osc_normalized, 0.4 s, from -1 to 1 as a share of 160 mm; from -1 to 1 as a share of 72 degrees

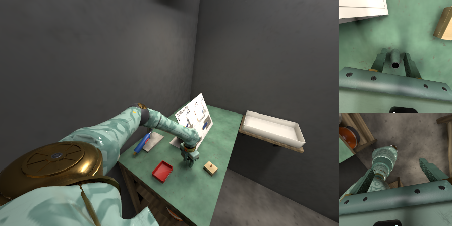R 314 -266 1237, 0 0 -100, 0 -100 0, 110. L 475 325 884, 1 -1 -100, -15 -99 1, 42. Base. Head 48 31. Camera 95 67 1503, 57 63 -52, 74 -67 0

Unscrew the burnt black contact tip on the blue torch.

[0.000, 0.000, 0.000, 0.000, 0.000, 0.000, -1.00, -0.005, -0.001, 0.207, 0.000, 0.000, 0.000, 0.24, 0.000, 0.000, 0.000, 0.000, 0.000]
